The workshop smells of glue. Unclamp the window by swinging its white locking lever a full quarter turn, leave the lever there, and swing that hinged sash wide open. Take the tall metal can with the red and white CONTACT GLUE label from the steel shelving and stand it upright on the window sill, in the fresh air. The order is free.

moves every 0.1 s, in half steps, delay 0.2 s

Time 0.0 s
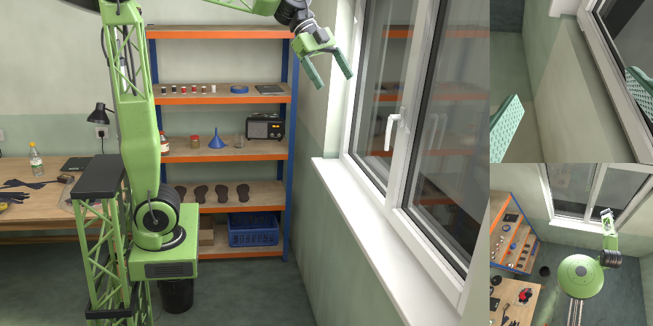C524 R561560512546575452580489559104e418496530

hold
B497500499
B490500495
B481500490
B471500485
B462499481
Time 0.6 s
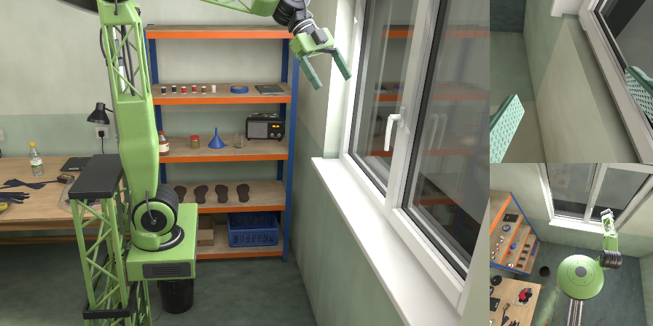C524 R557560510545575451581489558104e414496529

B454498477
B447498474
B442497471
B438495470
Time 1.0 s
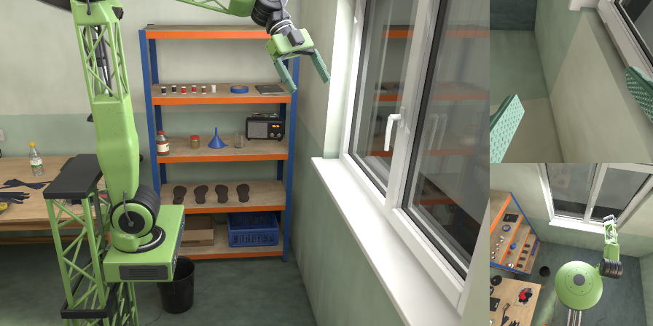C524 R536560498542575448584489553104e395496528

B436493468
B435492468
B437490468
B440489469
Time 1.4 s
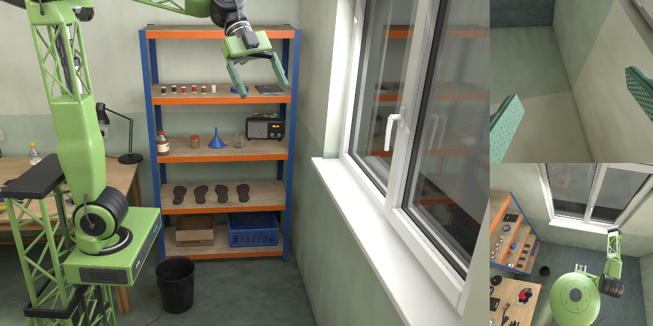C524 R504560482537575445589489544104e367496525

B443489471
B448488474
B455488477
B463490481
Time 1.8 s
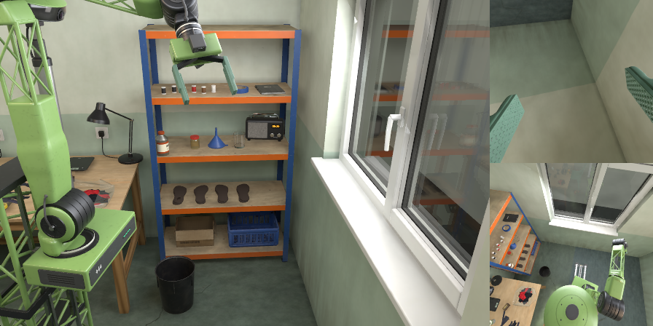C524 R474559468532575441593489536104e341496523

B472492485
B481494489
B490497494
hold
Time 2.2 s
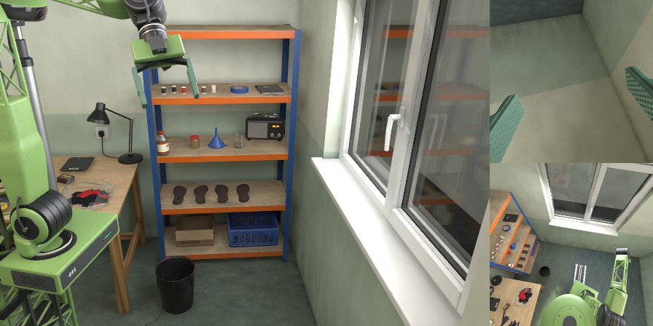C524 R458559460529575440594489532104e328496521

hold
hold
hold
hold
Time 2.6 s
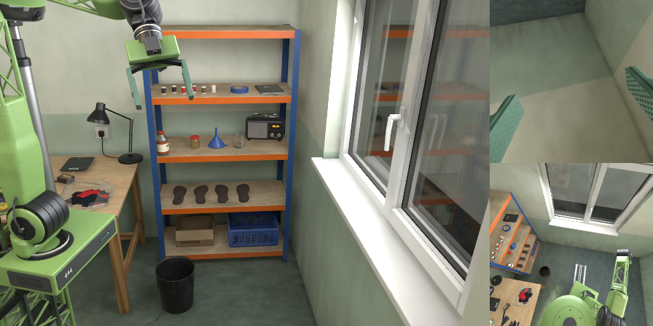C524 R457560460528575440594489531104e327496521

hold
R532508504503500492460
R567514510507502482460
R597522516510504475460
R610524521514504471500
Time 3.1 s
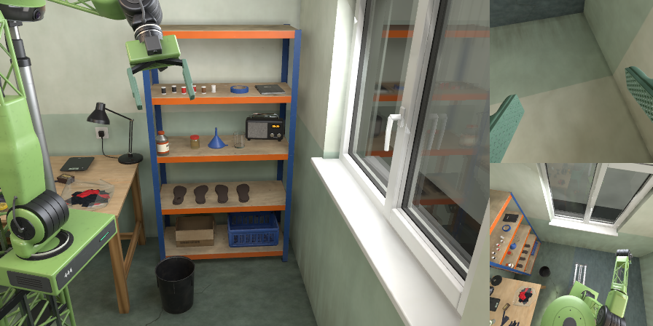C524 R462560461532574441594485531104e331496520

R620526526518502469500
R624530530520502467500
R627532538522502466460
R625532542524502466470
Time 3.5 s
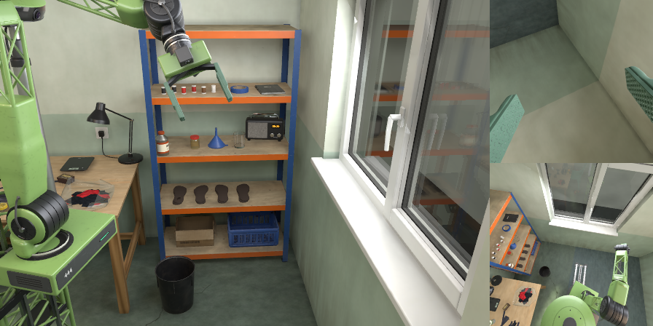C524 R486566465545573448589462525097e348496517

R625534544526502466500
R621536548530502468500
R620538552532502470500
R618538556532502470500
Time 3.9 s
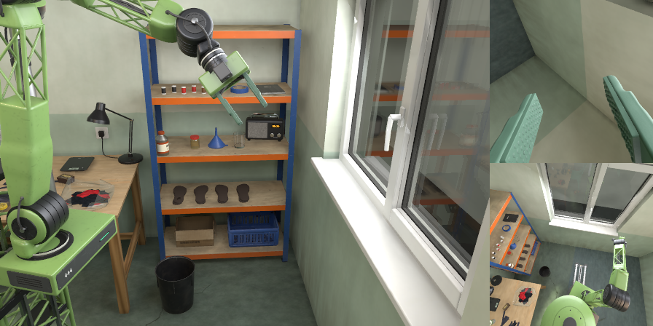C524 R513573474561568460578438514061e367498515

R614540561534502472500
R610542565538500473500
R609544567540500473500
R605544567540500475500
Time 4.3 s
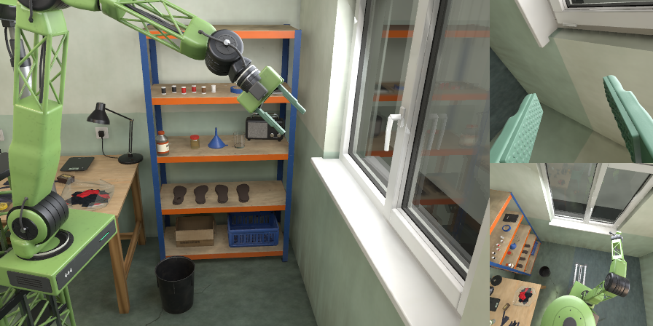C524 R538582487574562474563423494061e386502514

R591540566537500480500
R576534559535498482500
R570534562537498484500
R579544571543498485500
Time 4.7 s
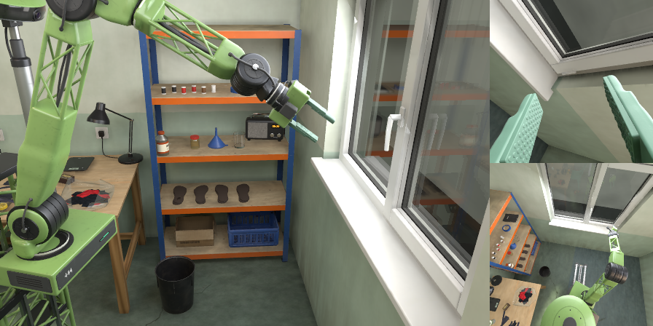C524 R559591501583555491550418471061e404508514

R586552583547496485500
R584554587551494485500
R578552589553494486500
R570554590555494490500
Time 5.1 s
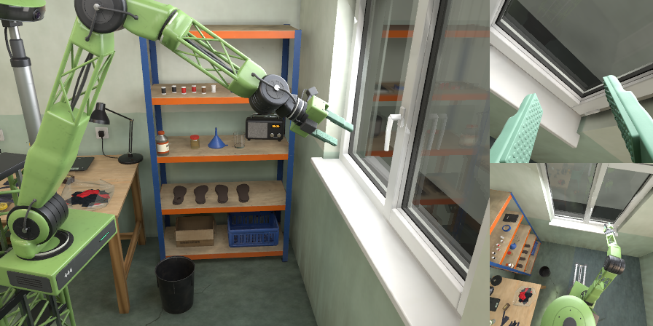C524 R576601517589545508542427446061e422517516

R564556590556492492500
R556554589556492492500
R550554585554490496500
R543554581552488499500
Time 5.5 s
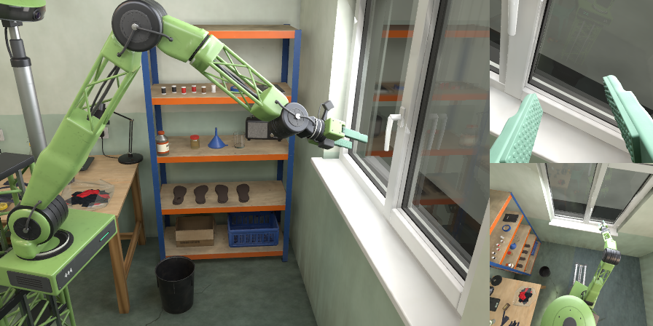C524 R591613536591531528541451423061e441529519

R535550576550488499500
R526546566544490501500
R518536553536492502500
R510526537528492500500
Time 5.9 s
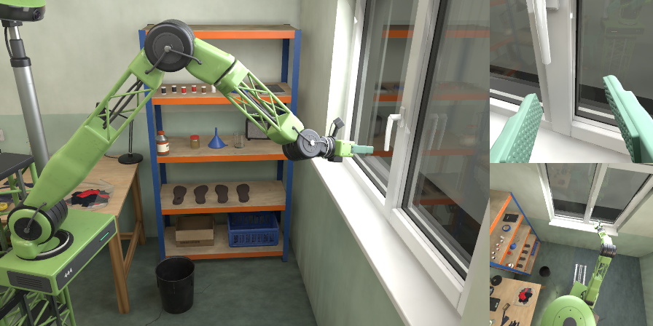C524 R600624553588517544547483413061e456542523

R508520528520494501500
R503512514
R500502506502498500500
hold
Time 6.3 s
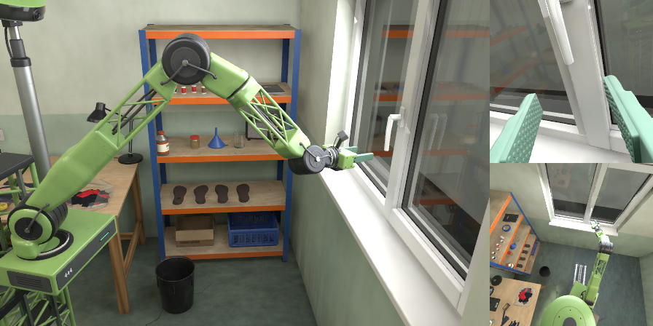C524 R603630561586509550551500414061e462547525

hold
R500500500
R500498500500500500481
R514498507504496494500
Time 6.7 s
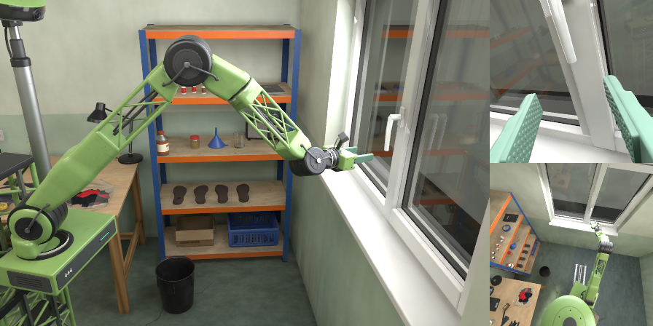C524 R603630561586509551551500414061e462548525

R533494518509492485500
R552496525515486479500
R558490528518484475500
R562488534519486477500
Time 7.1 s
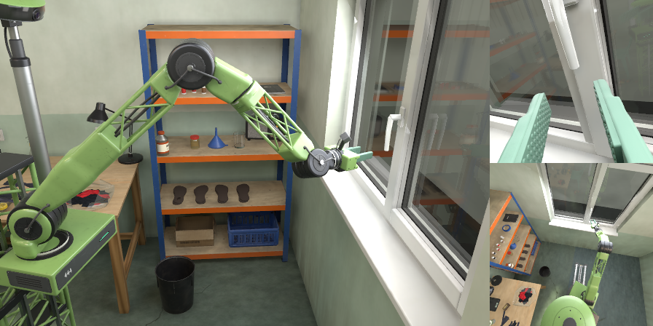C524 R608629564584500555555500416042e469555525

R565486542515488479500
R561486542509492485500
R553488539506496494500
R540486533
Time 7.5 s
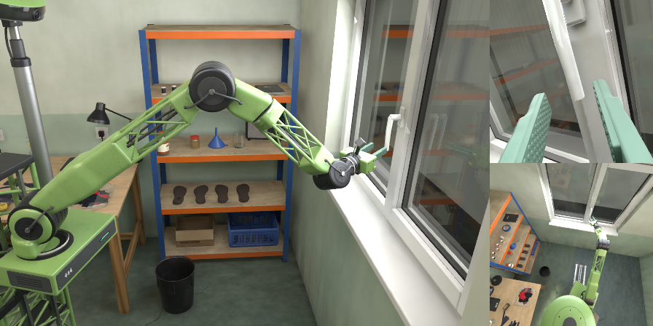C524 R621626572576481562563500422042e481571528

R532488526
R519496515
R506498506
hold
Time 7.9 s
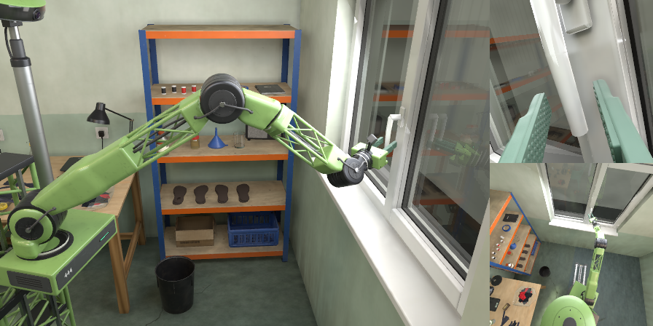C524 R630624578575479563564500423042e485576531

R500498500
hold
hold
R500500500500500500460
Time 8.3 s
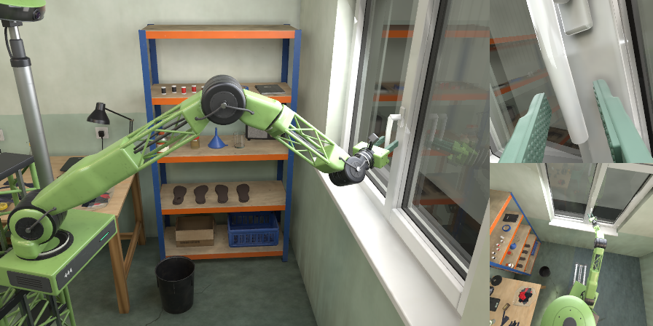C524 R630624579575479562564500423042e485576531

R500500500500500500460
R500500500500500500461
hold
hold
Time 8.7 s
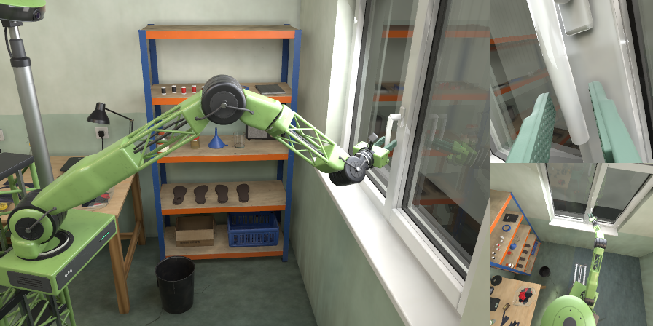C524 R630624579575479562564500423020e485576531

R500500500500500500500
R500500498496500500500
R501502490488500499500
R503502482478500499500
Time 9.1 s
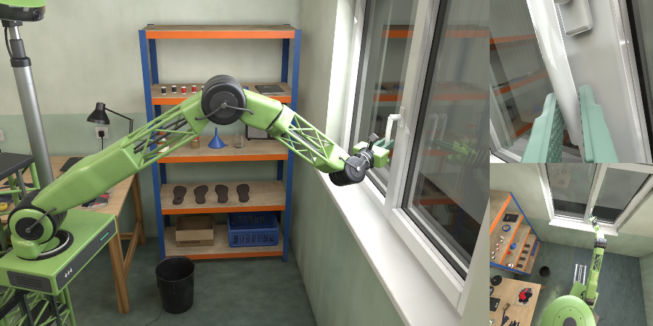C524 R630624578575479563564500423016e485576531

R502502472470500496500
R502500462464500494500
R503498454460500495500
R505494450459502493500
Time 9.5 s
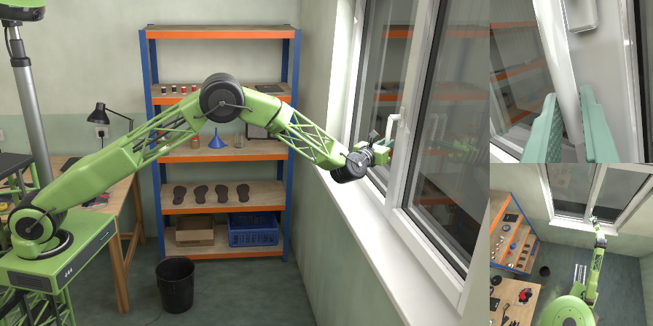C524 R630624578575488566565489425018e483573529

R505488448461502493500
R505484448461502493500
R505480448461502491500
R505476452461502491500
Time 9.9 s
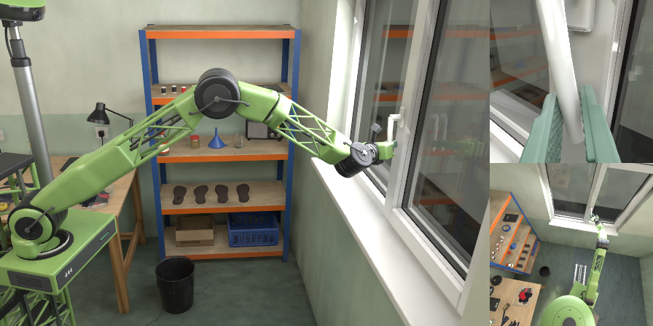C524 R631625571574506567565467431018e480569524

R505474454461502491500
R505470454461500491500
R505468456461500493500
R505464460461500491500
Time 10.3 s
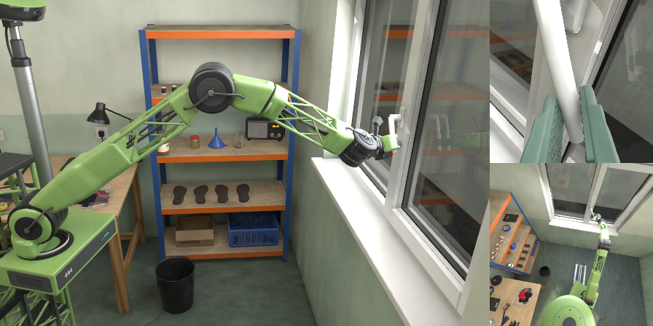C524 R631623565575522563563448443017e476564522

R503462462459500491500
R504460466459500491500
R504458468461500491500
R504454472461500491500
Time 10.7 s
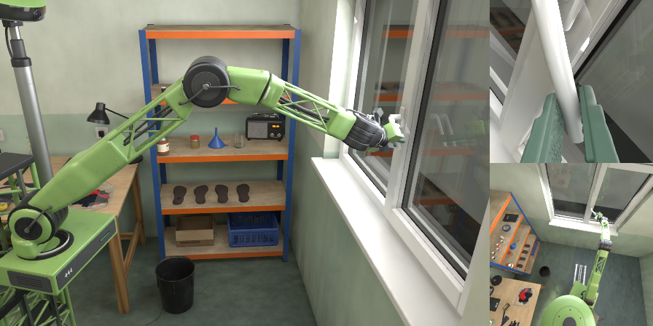C524 R632619559575538554562433461017e473560522

R504452474461498491500
R503450478461498491500
R503452482465498492500
R503452486467498492500
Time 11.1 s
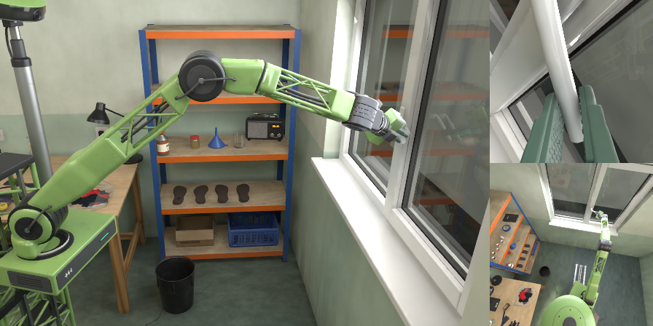C524 R632614555576550542561423481016e470556524

R503454490471498492500
R503456492475498492500
R502460494482498493500
R502464496486496493500
